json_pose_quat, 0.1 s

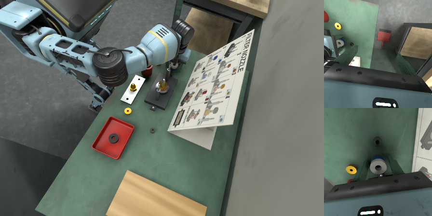R 557 23 16, 0 0 -100, 100 5 0, 56. L 487 221 197, 0 0 -100, 0 100 0, 110. Base. Camera 674 -513 650, -10 43 -90, 90 43 10
{"right": {"position": [0.557, 0.023, 0.016], "rotation": [0.001, 0.691, 0.723, 0.001], "gripper": 0.056}, "left": {"position": [0.487, 0.221, 0.197], "rotation": [0.000, -0.001, 1.000, 0.000], "gripper": 0.110}, "base": [0.000, 0.000, 0.000]}

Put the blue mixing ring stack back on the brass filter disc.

{"right": {"rotation": [-0.003, 0.691, 0.723, 0.000], "gripper": 0.030}}
